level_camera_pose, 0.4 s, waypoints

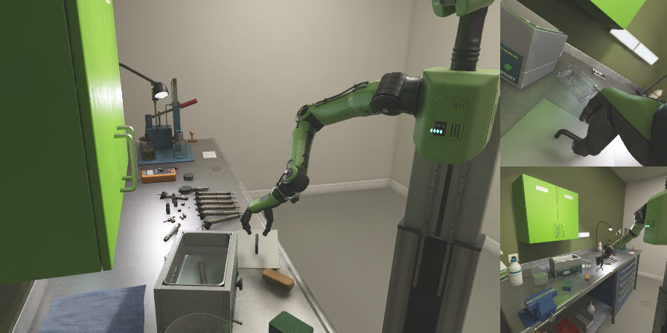R 27 628 1143, -11 99 -4, -99 -11 6, 38, tips 15 18 124, 21 69 125, 4 74 125, -12 74 122. Camera 701, 0 33 94, 100 -1 0
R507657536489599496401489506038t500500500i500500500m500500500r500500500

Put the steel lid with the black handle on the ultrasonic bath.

R507664537493599490400494505025t500508500i500497500m500493500r500493500
